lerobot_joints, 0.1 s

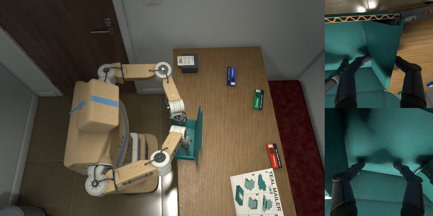R joints 92 -13 -116 60 -63 0 71, 463 -16 19, 23 3 -97, -9 100 1, 70, tips 0 -43 146, 0 44 147. L joints 89 10 -105 87 -72 -18 70, 451 123 29, 28 2 -96, 11 99 5, 40, tips 0 30 145, 0 -26 145. Torso joints 465. Base. Camera 337 -391 1501, -2 39 -92, 100 -1 -3
{"right_j1.pos": 91.7, "right_j2.pos": -13.4, "right_j3.pos": -115.8, "right_j4.pos": 59.8, "right_j5.pos": -62.7, "right_j6.pos": 0.1, "right_j7.pos": 71.1, "right_grip.pos": 56, "right_thumb_x.pos": 0.0, "right_thumb_y.pos": -42.7, "right_thumb_z.pos": 146.3, "right_index_x.pos": 0.0, "right_index_y.pos": 44.0, "right_index_z.pos": 146.6, "left_j1.pos": 89.2, "left_j2.pos": 10.0, "left_j3.pos": -104.6, "left_j4.pos": 86.9, "left_j5.pos": -72.2, "left_j6.pos": -17.7, "left_j7.pos": 69.7, "left_grip.pos": 32, "left_thumb_x.pos": 0.0, "left_thumb_y.pos": 30.2, "left_thumb_z.pos": 145.3, "left_index_x.pos": 0.0, "left_index_y.pos": -26.4, "left_index_z.pos": 145.2, "t1.pos": 465.1, "forward.pos": 0.0, "left.pos": 0.0, "turn_left.pos": 0.0}

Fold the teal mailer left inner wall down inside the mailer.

{"right_j1.pos": 90.2, "right_j2.pos": -15.1, "right_j3.pos": -117.3, "right_j4.pos": 57.2, "right_j5.pos": -62.4, "right_j6.pos": 0.5, "right_j7.pos": 70.4, "right_grip.pos": 69, "right_thumb_x.pos": 0.0, "right_thumb_y.pos": -42.4, "right_thumb_z.pos": 146.1, "right_index_x.pos": 0.0, "right_index_y.pos": 60.8, "right_index_z.pos": 147.5, "left_j1.pos": 89.7, "left_j2.pos": 12.4, "left_j3.pos": -105.0, "left_j4.pos": 88.7, "left_j5.pos": -69.8, "left_j6.pos": -16.9, "left_j7.pos": 68.9, "left_grip.pos": 17, "left_thumb_x.pos": 0.0, "left_thumb_y.pos": 25.7, "left_thumb_z.pos": 144.8, "left_index_x.pos": 0.0, "left_index_y.pos": -19.9, "left_index_z.pos": 144.6, "t1.pos": 464.1, "forward.pos": 0.0, "left.pos": 0.0, "turn_left.pos": 0.0}
